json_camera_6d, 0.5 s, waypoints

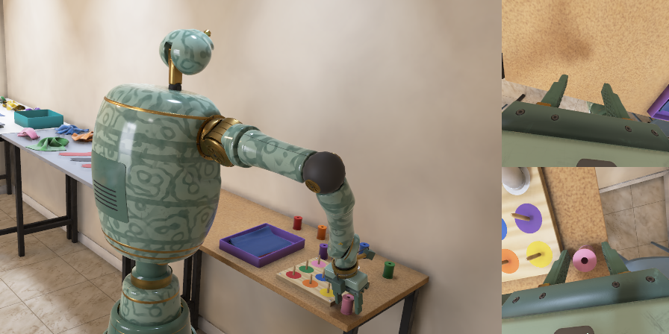R 270 380 1444, 15 86 49, 70 26 -67, 56. L -240 8 2043, -7 96 28, 76 23 -61, 60. Base. Camera 754, 8 -96 -28
{"right": {"position": [0.270, 0.380, 1.444], "rotation": [0.700, -0.446, 0.558, 0.698, 0.258, -0.668], "gripper": 0.056}, "left": {"position": [-0.240, 0.008, 2.043], "rotation": [0.644, -0.169, 0.746, 0.762, 0.229, -0.606], "gripper": 0.060}, "base": [0.000, 0.000, 0.000]}

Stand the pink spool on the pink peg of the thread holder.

{"right": {"position": [0.271, 0.380, 1.444], "rotation": [0.700, -0.445, 0.558, 0.697, 0.258, -0.669], "gripper": 0.043}, "left": {"position": [-0.240, 0.008, 2.043], "rotation": [0.644, -0.169, 0.746, 0.762, 0.229, -0.606], "gripper": 0.060}, "base": [0.000, 0.000, 0.000]}
